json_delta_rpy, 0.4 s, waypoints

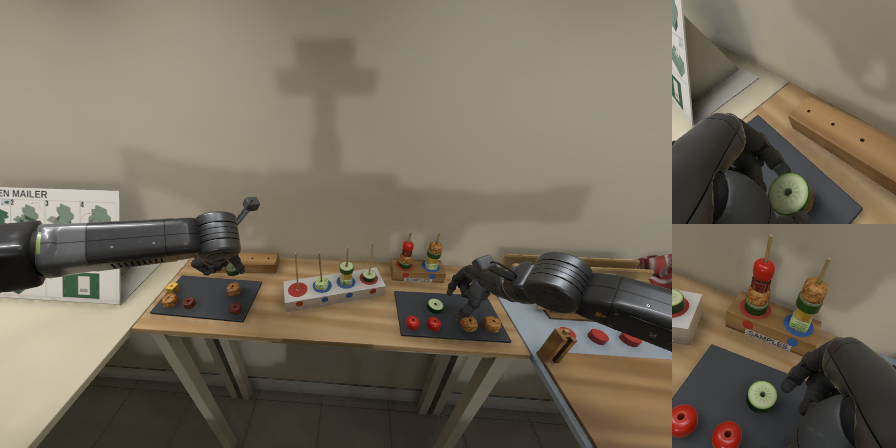R 523 -191 82, -2 34 -94, 100 4 0, 34, tips 15 13 125, 15 81 126, 6 43 74, -10 41 66, -21 39 59. L 519 347 117, 33 -11 -94, -32 -95 0, 20, tips 16 -21 124, 15 -69 125, 6 -44 67, -10 -40 59, -21 -41 54. Base. Camera 89 15 546, 83 14 -54, 16 -99 0

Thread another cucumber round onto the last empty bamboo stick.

{"right": {"position": {"x": -6.1, "y": -48.5, "z": -20.0}, "rotation": {"roll": -0.2, "pitch": 0.1, "yaw": 8.5}, "thumb": {"thumb_x": 0.1, "thumb_y": 0.1, "thumb_z": 0.0}, "index": {"index_x": 0.0, "index_y": -0.3, "index_z": 0.0}, "middle": {"middle_x": 0.0, "middle_y": -0.1, "middle_z": -0.4}, "ring": {"ring_x": 0.0, "ring_y": -0.1, "ring_z": -0.6}, "little": {"little_x": 0.2, "little_y": -0.1, "little_z": 0.0}}, "left": {"position": {"x": -3.7, "y": -101.2, "z": 40.5}, "rotation": {"roll": -0.1, "pitch": 0.2, "yaw": 0.0}, "grip": 0.06, "thumb": {"thumb_x": 0.7, "thumb_y": -6.9, "thumb_z": -1.0}, "index": {"index_x": 0.7, "index_y": 6.5, "index_z": -1.2}, "middle": {"middle_x": 0.0, "middle_y": -1.0, "middle_z": -1.5}, "ring": {"ring_x": 0.0, "ring_y": -1.3, "ring_z": -1.7}, "little": {"little_x": -0.2, "little_y": -0.9, "little_z": -1.7}}, "base": {"forward": -0.1, "left": -0.1, "turn_left": 0.0}}
